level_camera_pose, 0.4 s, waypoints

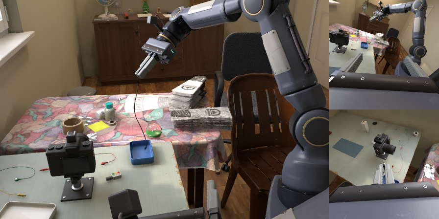R -84 332 956, -62 63 -47, -60 0 80, 5. L 2 320 367, 13 15 98, 96 -26 -9, 110. Base. Camera 1445, -1 43 90, 100 3 0
R479583489438563453440500580005 L500580342513515598596474491110 B500500500

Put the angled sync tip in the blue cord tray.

R469615491442569456440500580000
